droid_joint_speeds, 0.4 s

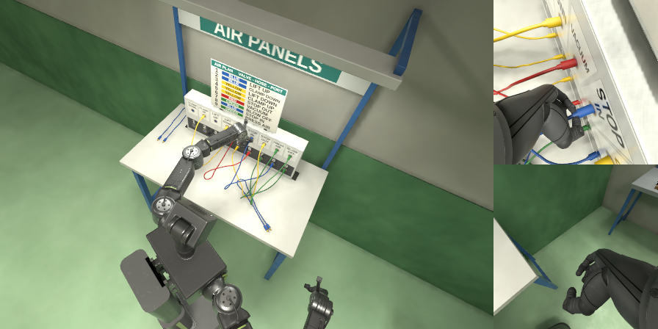R joints 86 104 -82 127 88 -65 84, 392 -376 1051, 9 62 -78, 65 -63 -42, 14, tips 14 21 91, 14 58 91, 6 37 63, -8 34 56, -17 33 50. L joints 83 40 -79 44 77 -67 138, 720 392 1007, 71 -40 -58, 26 -62 74, 0, tips 14 -32 89, 16 -46 91, 6 -38 53, -8 -36 47, -18 -35 43. Torso joints 740. Base. Camera -50 -299 2212, 43 39 -81, 76 -64 10

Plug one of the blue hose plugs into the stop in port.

[0.00, 0.02, 0.00, 0.01, 0.01, 0.00, -0.01, 0.82, 0.000, 0.000, 0.000, 0.000, 0.000, 0.000, 0.000, 0.000, 0.000, 0.000, 0.000, 0.000, 0.000, 0.000, 0.000, -0.01, 0.19, -0.01, 0.35, -0.04, -0.04, 0.18, 0.91, -0.006, 0.060, 0.028, -0.014, -0.067, 0.028, 0.000, 0.003, 0.020, 0.000, 0.005, 0.013, 0.002, 0.006, 0.016, 0.000, 0.002, 0.001, -0.001]
